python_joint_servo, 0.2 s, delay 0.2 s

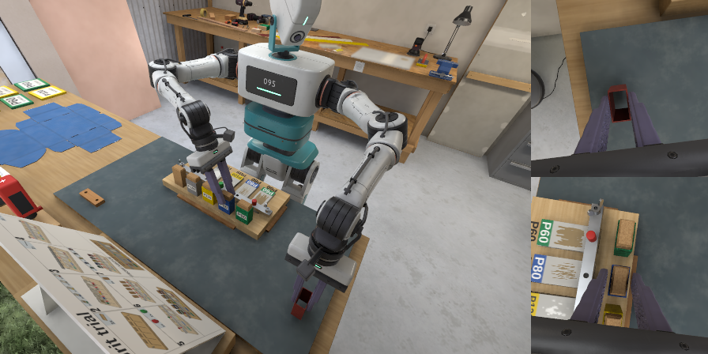R joints 94 13 -91 80 102 -70 -24, 493 75 950, 1 37 -93, 100 0 1, 37. L joints 103 39 -118 49 110 -74 7, 634 409 924, 14 0 -99, 2 -100 0, 27. Torso joints 345. Base. Camera 923 427 1512, -67 -35 -65, -52 85 8
right.servo_j([1.635, 0.223, -1.594, 1.396, 1.780, -1.219, -0.421])
right.gripper.move(0.037)
left.servo_j([1.790, 0.676, -2.058, 0.847, 1.916, -1.289, 0.125])
left.gripper.move(0.027)
torso.move(0.345)
base.move(0.000, 0.000, 0.000)

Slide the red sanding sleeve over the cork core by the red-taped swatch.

right.servo_j([1.736, 0.280, -1.530, 1.440, 1.858, -1.347, -0.402])
left.servo_j([1.933, 0.656, -2.056, 1.087, 1.914, -1.364, 0.171])
left.gripper.move(0.023)
